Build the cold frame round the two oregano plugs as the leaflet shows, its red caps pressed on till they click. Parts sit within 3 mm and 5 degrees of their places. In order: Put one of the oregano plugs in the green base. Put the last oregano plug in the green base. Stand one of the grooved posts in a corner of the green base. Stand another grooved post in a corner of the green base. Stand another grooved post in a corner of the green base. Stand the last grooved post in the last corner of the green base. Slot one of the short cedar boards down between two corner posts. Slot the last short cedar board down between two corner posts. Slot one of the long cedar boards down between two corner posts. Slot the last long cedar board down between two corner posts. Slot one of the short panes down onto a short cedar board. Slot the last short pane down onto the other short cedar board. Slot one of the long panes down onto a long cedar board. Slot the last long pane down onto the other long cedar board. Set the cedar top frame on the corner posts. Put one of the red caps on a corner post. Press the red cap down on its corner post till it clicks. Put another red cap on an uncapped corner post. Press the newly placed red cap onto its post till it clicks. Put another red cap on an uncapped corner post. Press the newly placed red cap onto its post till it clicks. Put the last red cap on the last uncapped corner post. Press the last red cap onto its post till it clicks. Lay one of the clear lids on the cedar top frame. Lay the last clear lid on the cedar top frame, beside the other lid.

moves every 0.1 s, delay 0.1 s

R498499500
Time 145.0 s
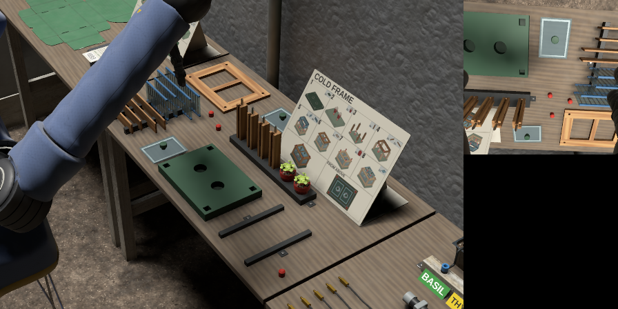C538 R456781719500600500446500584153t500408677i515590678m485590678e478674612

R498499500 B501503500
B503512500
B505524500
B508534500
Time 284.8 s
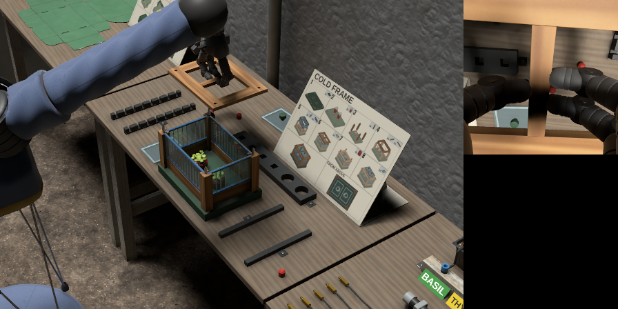C538 R492814748502600500445501583015t500480658i515517659m485516660e486700645

R494487438e504495442
R494488437e501497441
R493490437e499500441
R493492438e498503441
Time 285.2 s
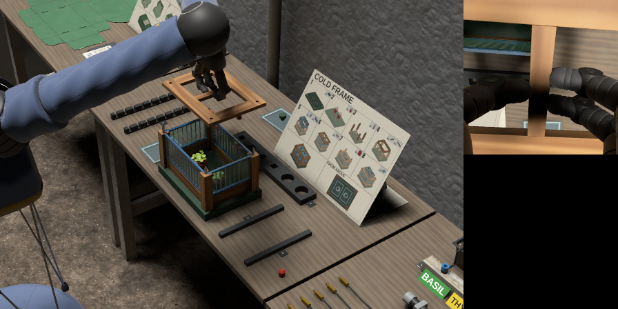C538 R490809721501600500445501583015t500480658i515517659m485516660e487697618

R493496438e496506441
R493502439e494507443
R494512448e490500455
R495519461e493502469
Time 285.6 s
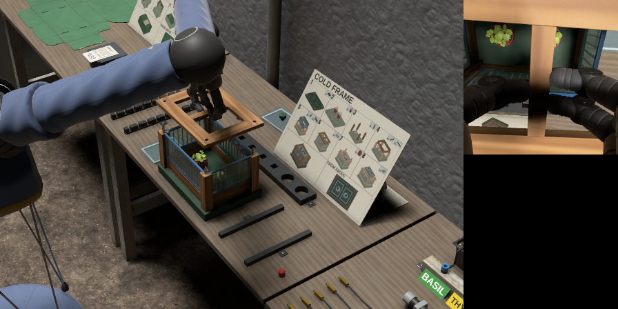C538 R487809694501600500445501583015t500480658i515517659m485516660e485699591

R496519479e499507485
R498516493499500500500e504510496
R499509499
hold
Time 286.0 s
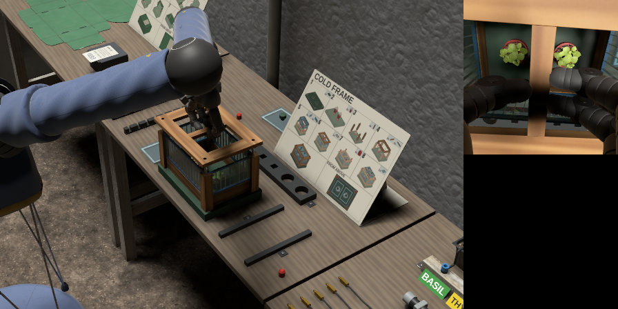C538 R487817686501600499445501583015t500480658i515517659m485516660e484700583

hold
hold
hold
hold
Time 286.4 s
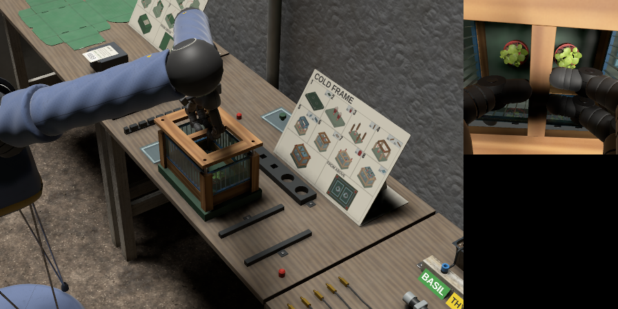C538 R487817686501600499445501583015t500480658i515517659m485516660e484701583

R499498501
R499498502
hold
hold
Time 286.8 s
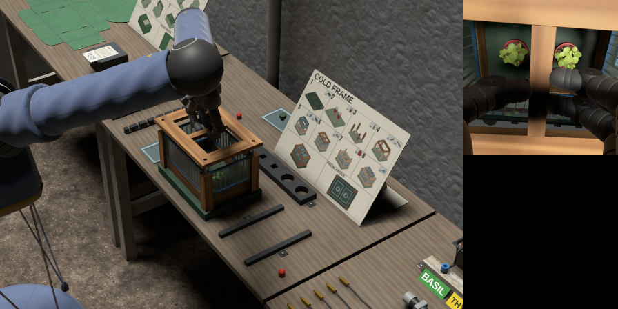C538 R487818686501600499445501583015t500480658i515517659m485516660e484701583

hold
R498501500501500500500
R498504500503500500500
R499507500
R499507500
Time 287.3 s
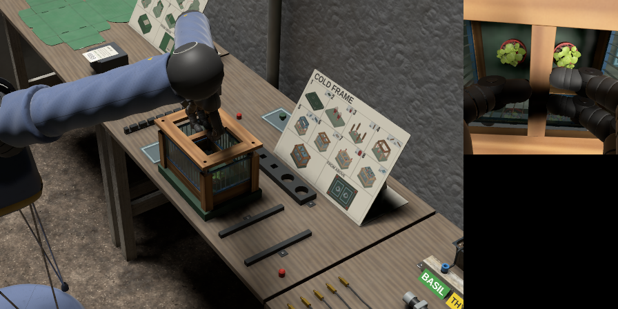C538 R487819686501600502445499583015t500480658i515517659m485516660e485702582

R498508501t500510495m500490494
R498508501
R498508500
R498508500
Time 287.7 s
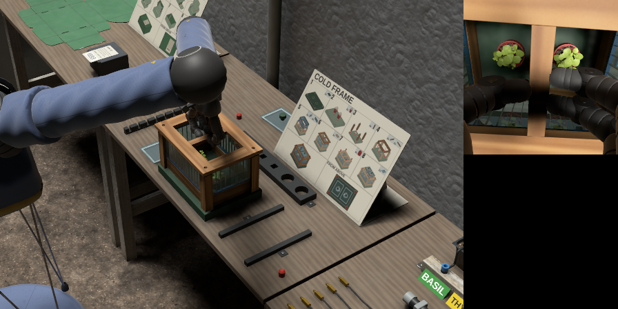C538 R487824687501600501445499583015t500480658i515517659m485516659e486705582

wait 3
Rt500508497i500493497m500492497
Rt500503499i500497499m500497499
Rt500499500i500501500m500501500
Rt500498500i500502500m500502500
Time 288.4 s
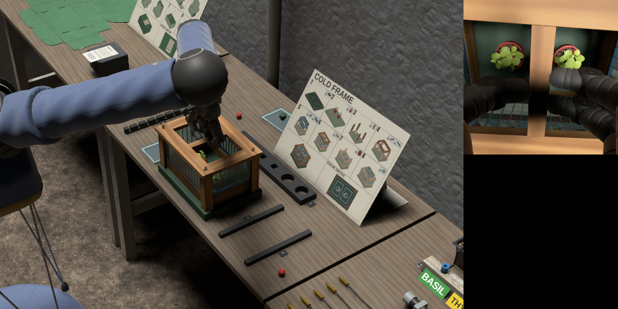C538 R487826687501600502445499583016t500479658i515517660m485517660e487706582

Rt500497499i500503499m500503499
R499497500t500496499i500504499m500504499
R499488500t500494500i500507500m500507500e496494496
R499478501t500497501
R498473501i500504501
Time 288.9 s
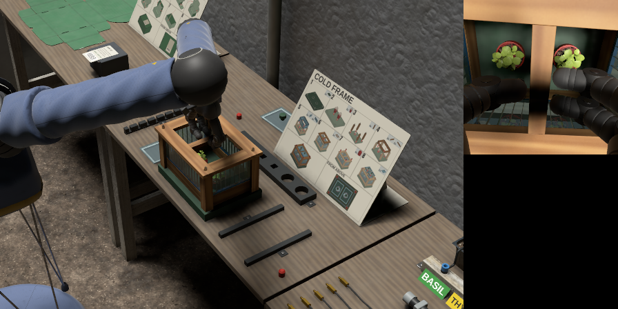C538 R487824686501600502445499583025t500474658i515522659m485521659e486705582

R498474500
R499484500
hold
hold
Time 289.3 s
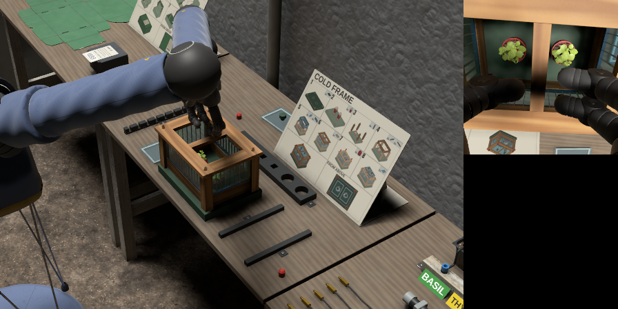C538 R487814686501600502445499583030t500473659i515525660m485525660e483701580

hold
R498498500m500501501
Rt500493507i500508507m500508507
Rt500474518i500528518m500528518
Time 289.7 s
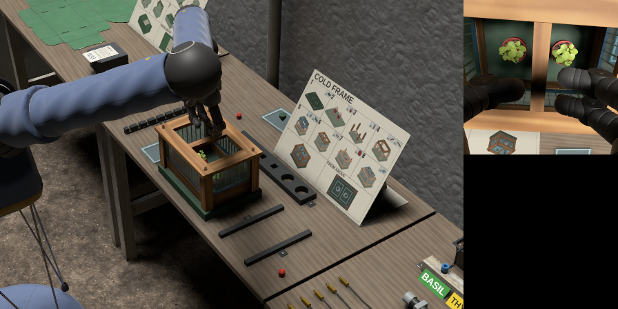C538 R487814687501600502445499583030t500473659i515525660m485525660e483701580

Rt500456520i500550519m500550519
Rt500449511i500555510m500555510
hold
Rt500477496i500519497m500519497
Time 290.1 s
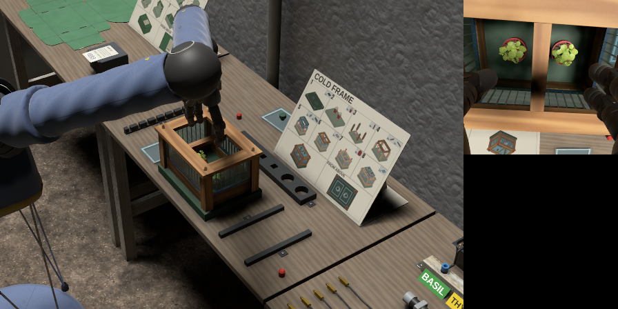C538 R487814686501600502445499583118t500431680i515572681m485572681e483701580

Rt500489497
hold
R499498501t500504500i500496500m500496500
R499492504t500513500i500488500m500488500
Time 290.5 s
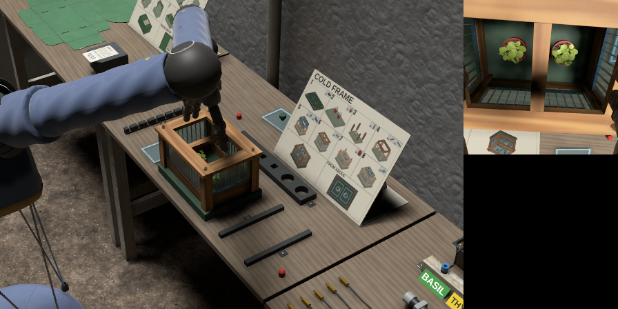C538 R487814686501600502445499583153t500408676i515590678m485590678e483701580

R499487509t500513500i500488500m500488500
R500487519t500510500i500489500m500489500e500491517
R502491529t500507500i500489500m500489500e503491528
R503496538t500506500i500489500m500489500e506494536
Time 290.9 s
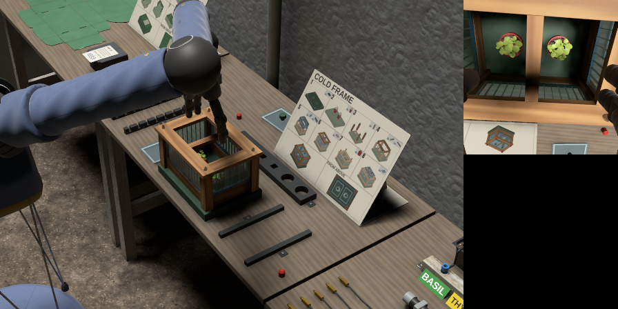C538 R487811691501600502445499583133t500422677i515577678m485577679e483698584

R503500543t500505500i500489500m500489500e507497541
R503503544t500506500i500489500m500489500e507500543
R503504544500500500500t500507500i500489500m500489500e506502543
R503506543t500508500i500489500m500489500e505504543
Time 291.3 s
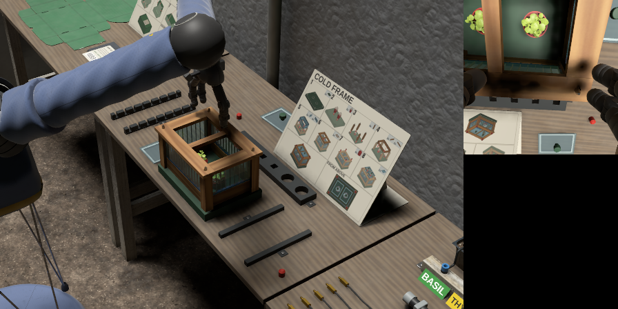C538 R489811709500600501445499583113t500429677i515564678m485564678e485695603

R503507544t500508500i500489500m500489500e504505543
R502509544t500509500i500488500m500489500
R502512543t500509500i500488500m500489500
R503516541t500509500i500488500m500488500
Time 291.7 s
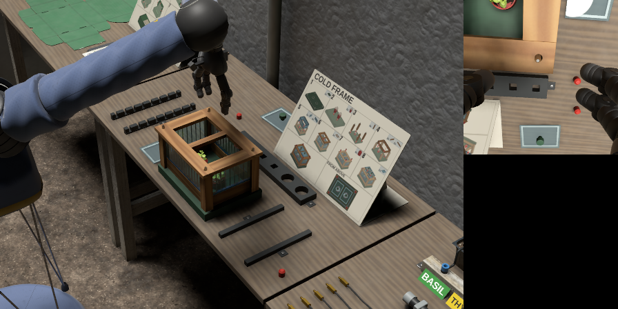C538 R491814728500600500445500583090t500439677i515550678m485551678e487696623

R503519539t500509500i500488500m500488500e502514541
R502523536500500499500t500509500i500488500m500488500
R501528533t500511500i500488500m500487500
R501533528t500512500i500487500m500487500
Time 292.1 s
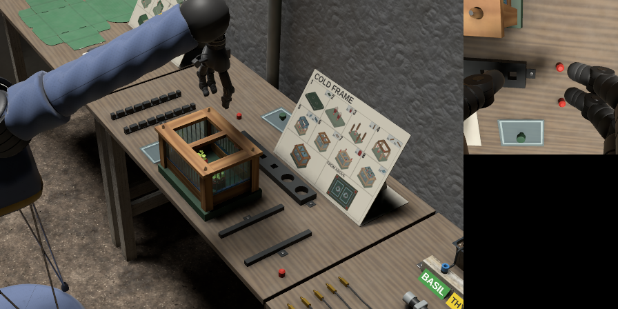C538 R492823746500600500445500583065t500450677i515536678m485537679e487702642

R502536523t500512500i500489500m500488500e504525527
R501538516t500513500i500494500m500494500e504525522
R499537510t500513500i500496500m500496500e505525517
R499532505501500500500t500513500
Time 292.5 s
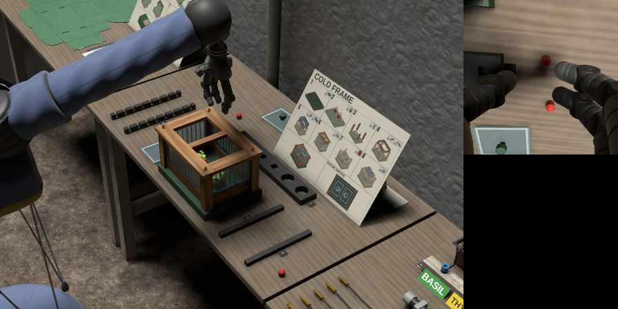C538 R493839756500600499445500583037t500464677i515523678m485524679e488712655

R499526502t500504499i500495499m500495499
R499519500t500503500i500499500m500499500
R499512500t500503500
Rt500503500m500501500
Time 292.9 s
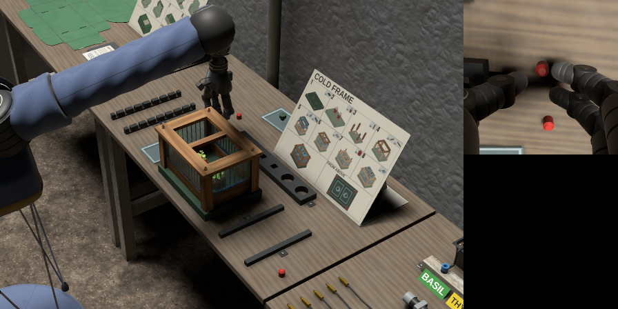C538 R494852758500600500445500583024t500474677i515520678m485520678e491720658

R498500500i500501500
hold
hold
hold
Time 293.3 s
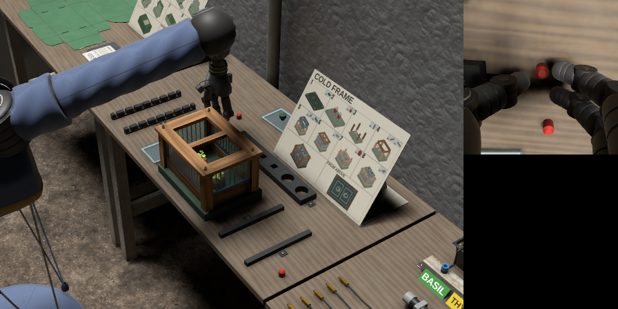C538 R494853758500600500445500583022t500477677i515521678m485521678e491721658

hold
R499499500
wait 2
R498507500499500499500
R497515499t500504500i500495500m500495500
R498515500t500505500
R499510500t500505500i500495500m500495500
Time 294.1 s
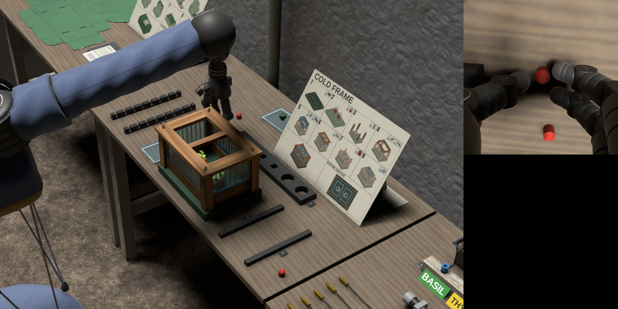C538 R493857758500600499445501583021t500477677i515521678m485521678e491723660

R498505500t500505500i500494500m500494500
R499501500t500505500i500495500m500494500
Rt500505500i500494500m500494500
Rt500500499i500498500m500499500
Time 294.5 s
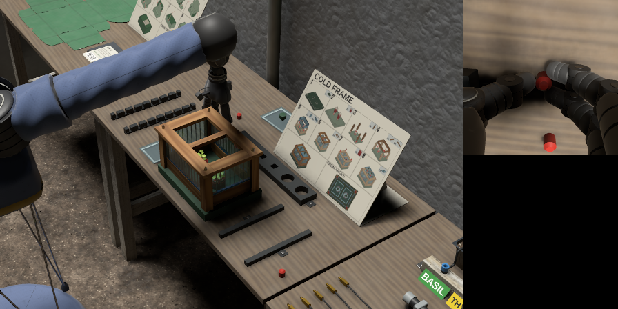C538 R493860758500600499445501583009t500483677i515514678m485514679e492725660

Rt500503498i500497498m500497498
Rt500504498i500498498
Rt500505499i500498499m500497499
hold
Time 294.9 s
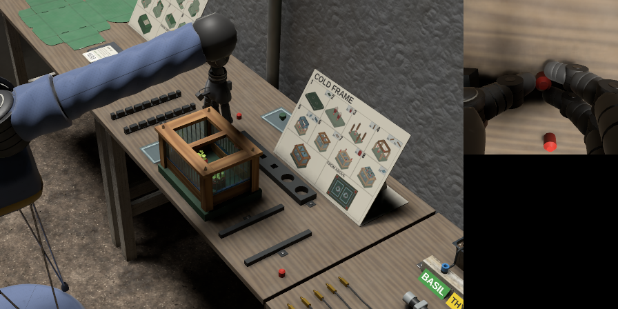C538 R493860758500600499445501583007t500484676i515513678m485513678e492725660

R498496500e499498502
R498487500e498493500
R498475500e497487497
R496463497e496481492
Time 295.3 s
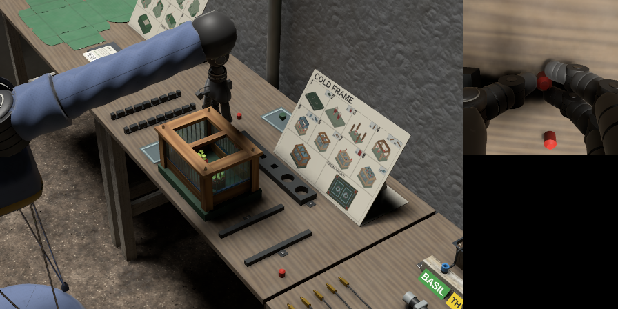C538 R493858758501600499445501583007t500485677i515513678m485514679e491723660

R493454493e495475487
R488450484e495470479
R482448475
R477451469
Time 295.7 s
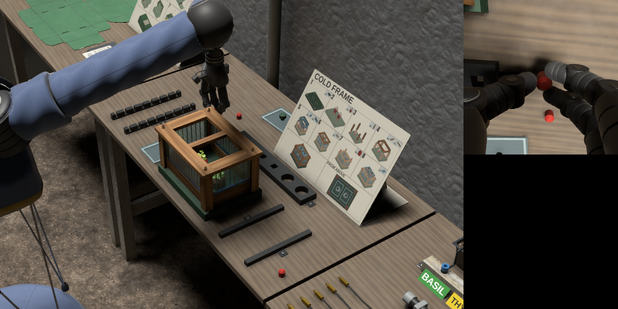C538 R491840754501600500445501583007t500485677i515513678m485514679e489711653

R473457463499501501500
R470462460e496478460
R469466458499500501500t500503499i500497499m500496498e495479459
R468469457e495482457
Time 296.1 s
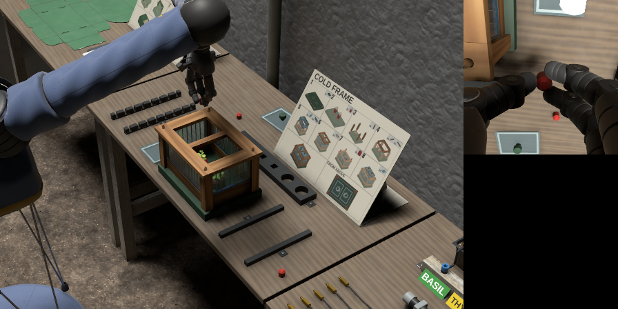C538 R480821738501600500446500584007t500485677i515513678m485514679e487699635

R467472455e494485456
R466474453e493488456
R466477454e494491456
R468485458e495495461
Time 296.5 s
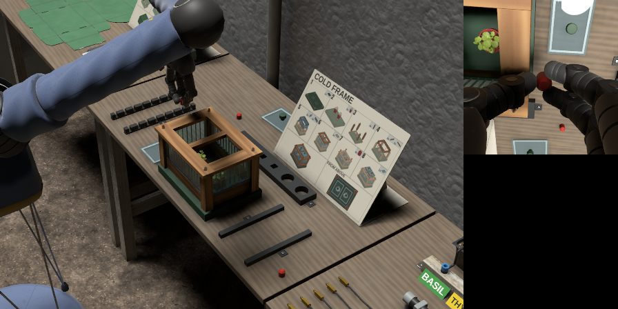C538 R466809718501600500445500584006t500485677i515513678m485513678e484691615

R472494463e497499468
R482504477e501505481
R492512491e505509494
R497510498
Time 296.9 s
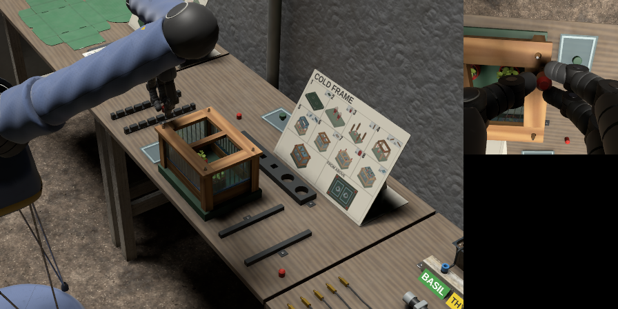C538 R455805702501600500445500584006t500485677i515513678m485513678e482690602

hold
R497499500
hold
hold
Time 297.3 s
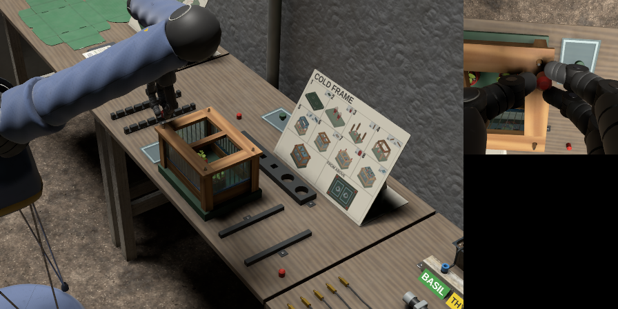C538 R455808702500600499445501584006t500485677i515513678m485513678e483691602

hold
R499499501
hold
hold
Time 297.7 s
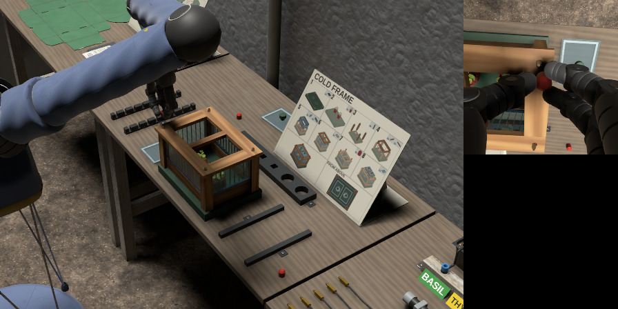C538 R455808702500600499445501584006t500485677i515513678m485513678e483691602

R497506497
R496513494501500500500
R497514495
R498512497
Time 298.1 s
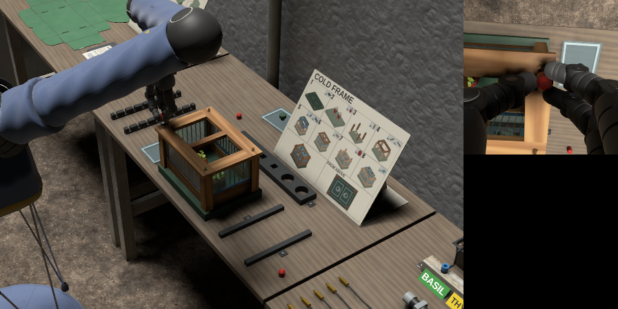C538 R454812701500600500445500584006t500485677i515513678m485513678e484693602

R497510499
R498508500
R498504500
hold
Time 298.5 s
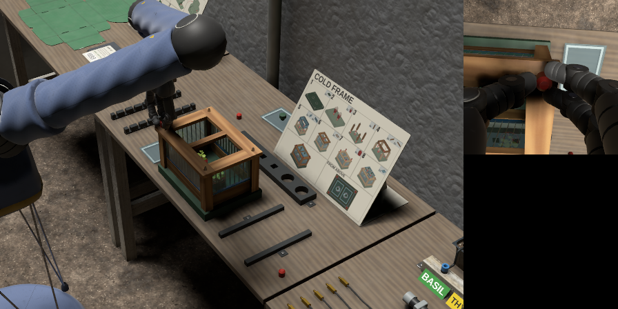C538 R454817700500600500445500584006t500485677i515513678m485513678e486697602

R499499500
hold
Rt500503499i500498499m500497499
Rt500501500i500499500m500499500
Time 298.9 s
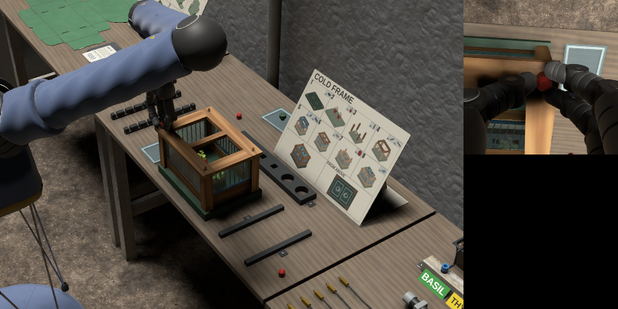C538 R454817700500600500445500584006t500485677i515513678m485513678e486697602

R499498500t500499500i500501500m500501500
Rt500498500i500502500m500502500e499498498
Rt500496500i500504500m500504500
Rt500495500i500505500m500505500
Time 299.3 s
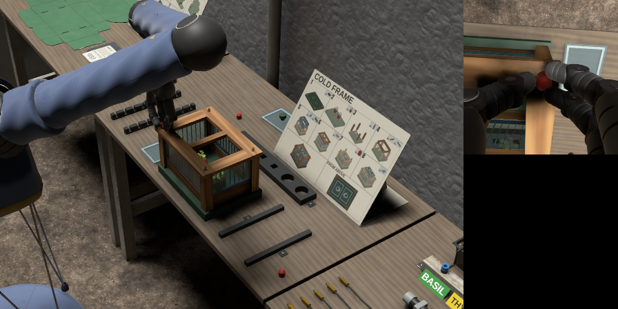C538 R454817700500600500445500584009t500483677i515514678m485514679e486696602

R498498501i500507500m500506500
R498492501i500505500m500504500
R498487501499500500500i500503500
R496484505
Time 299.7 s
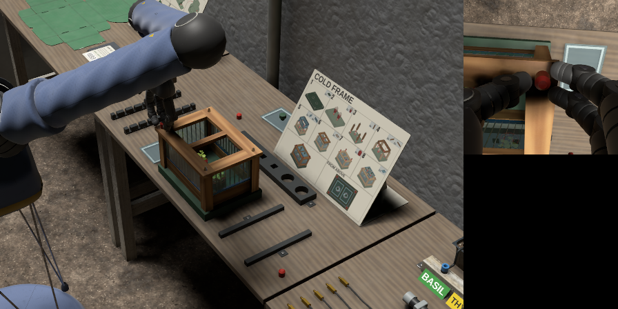C538 R454816700500600500445500584019t500478677i515520678m485520678e485695602

R493486510
R491493513
R491499514
R494503509
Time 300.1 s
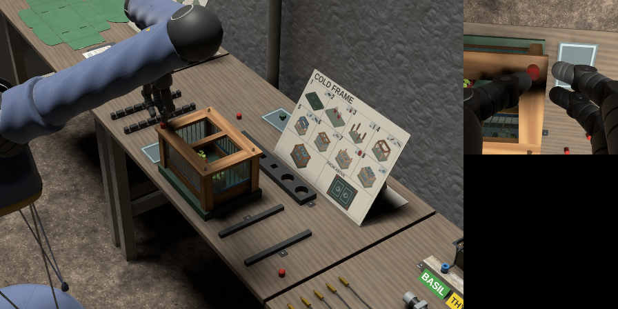C538 R452811703500600499445501584020t500478677i515521678m485521679e484692606

R497504502
R499505498
R500506497t500499500e502504496
R500508497
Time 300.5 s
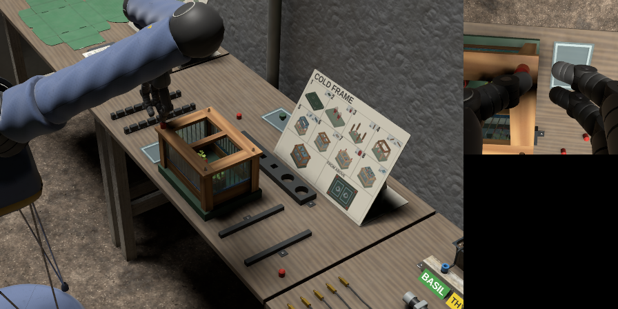C538 R451812705500600499445501584019t500480676i515521678m485521679e485693608

R500510498t500496501
R500509499t500494502
hold
Rt500491505
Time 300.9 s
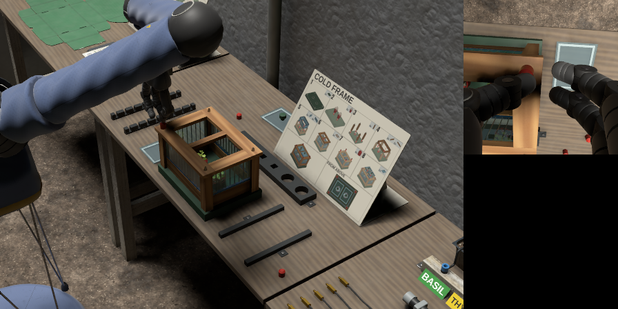C538 R451813704501600499445502584016t500483673i515521678m485521679e485692609

Rt500490505
R498507500t500489506
R497502502
R497495504t500487506m500501500
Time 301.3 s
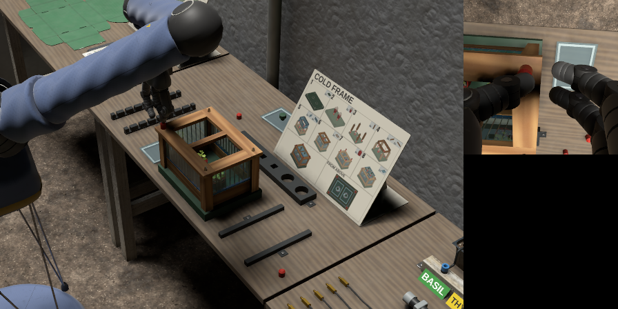C538 R451813705501600498445502584018t500481675i515521678m485521679e484692609

R499487506
R503482510t500494502
R511489525t500504498e499496513
R518503541t500507497e503503532
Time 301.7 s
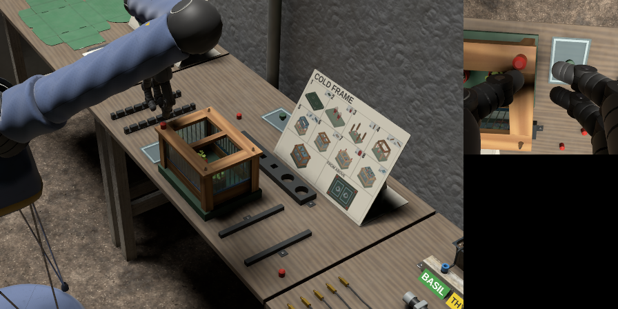C538 R452808709500600499445501584029t500470680i515521678m485522679e483690609

R523516550e506510543
R525522551e507515545
R524524550e507518545
R523525549e505519545
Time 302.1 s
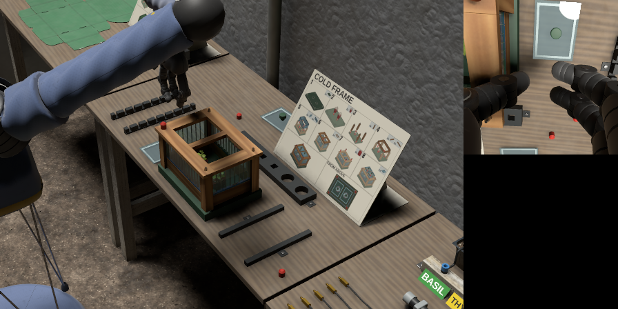C538 R463815730499600498445501584023t500476677i515521678m485522679e485693628

R523526549e504521545
R524528549e503523544
R524530549e501524545
R523531548e499526546
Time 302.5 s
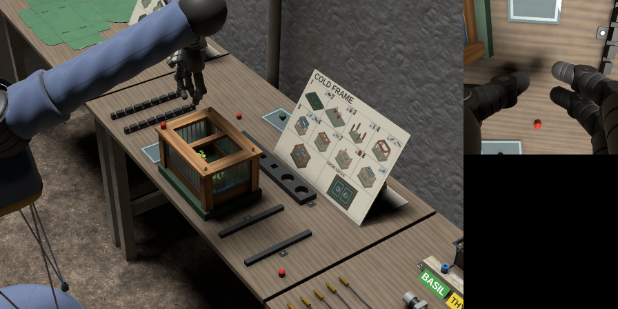C538 R474828751499600498445501584023t500476677i515521678m485522679e486701648

R522532548e497528545
R521533544e496529543
R518533537e496529538
R514532530
